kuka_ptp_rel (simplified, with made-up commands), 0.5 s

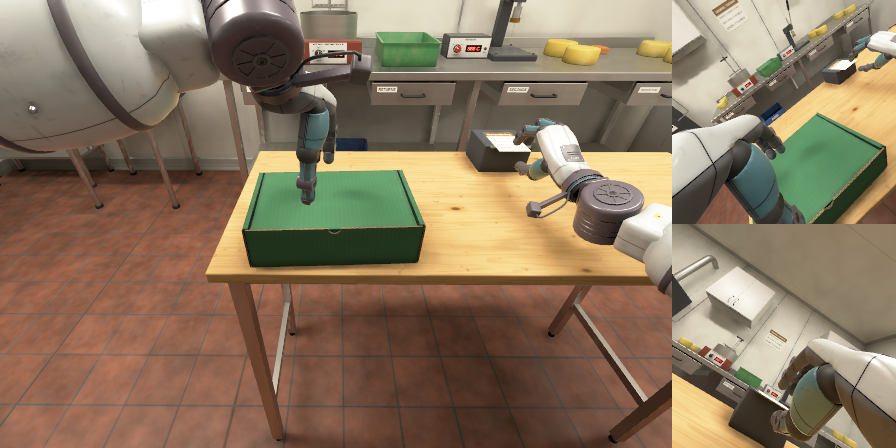R joints 89 63 -60 96 -34 -30 107, 956 -427 89, 87 0 -50, 50 -1 87, 35, tips 21 30 153, 30 86 155, 6 86 154. L joints 132 40 -81 118 63 -83 68, 725 30 166, 6 -1 -100, -98 17 -6, 93, tips 21 -1 153, 30 -115 155, 6 -115 154. Torso joints 290. Base. Head 0 37. Camera 262 0 413, 80 0 -60, 0 -100 0

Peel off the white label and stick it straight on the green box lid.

R: PTP_REL {A1 0.77, A2 -3.12, A3 0.52, A4 -4.74, A5 -1.32, A6 2.24, A7 0.12}
R: GRIP(35.4)
L: PTP_REL {A1 0.05, A2 0.01, A3 0.03, A4 0.02, A5 0.04, A6 -0.03, A7 0.00}
L: GRIP(92.9)
